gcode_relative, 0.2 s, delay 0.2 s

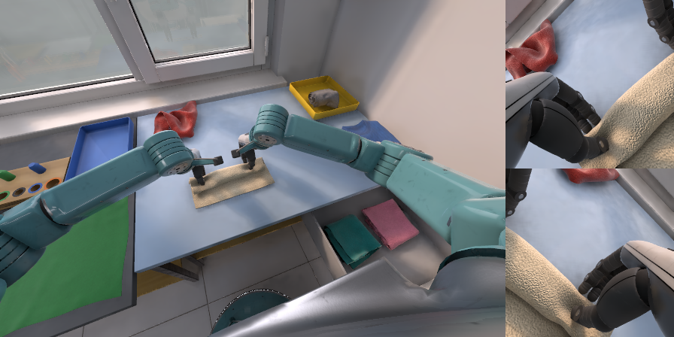R 546 -136 731, -15 5 -99, 99 5 -15, 17, tips 15 30 125, 21 62 125, 4 62 125. L 543 19 730, -15 -4 -99, -99 5 15, 17, tips 15 -30 125, 21 -62 126, 4 -62 125. Base. Head -20 54. Camera 202 -25 1204, 55 -20 -81, -34 -94 0

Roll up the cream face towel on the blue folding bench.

T1 G91 G1 X0.0 Y0.0 Z0.0 A0.0 B0.0 C0.0 S0.0
T1 M100 (thumb) 0.0 -3.6 0.2
T1 M100 (index) 0.0 -3.6 0.2
T1 M100 (middle) 0.0 -3.0 0.3
T2 G91 G1 X0.0 Y0.0 Z0.0 A0.0 B0.0 C0.0 S0.4
T2 M100 (thumb) -0.1 3.0 0.0
T2 M100 (index) 0.1 3.8 -0.1
T2 M100 (middle) 0.0 3.4 -0.2
